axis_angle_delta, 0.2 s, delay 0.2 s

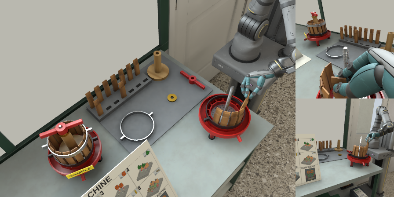R 374 199 225, 71 23 -66, 29 -96 -2, 2, tips 12 30 105, 19 44 106, 6 46 105. Base. Camera 1013 409 1024, -37 -46 -80, -73 68 -6

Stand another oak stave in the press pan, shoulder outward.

position: 0.6 0.2 -1.7; rotation: 0.70 -0.04 -0.71 6.4; gripper: 0.0; thumb: 0.3 1.2 -0.4; index: 0.0 -0.2 -0.2; middle: 0.0 -0.4 -0.2
base: 0.0 0.0 0.0
